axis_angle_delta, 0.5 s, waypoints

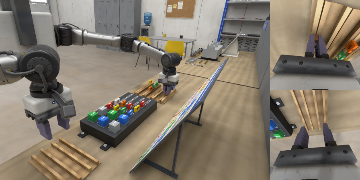R 565 -197 134, 0 0 -100, 0 -100 0, 40. L 636 401 40, 0 0 -100, -100 -2 0, 8. Base. Camera 928 -386 409, -49 77 -41, 84 55 3

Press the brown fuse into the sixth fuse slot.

right position: -0.1 0.0 0.0
left position: -0.5 -1.9 3.4; rotation: 0.42 0.91 -0.02 0.3; gripper: 0.0
base: 0.0 0.0 0.0
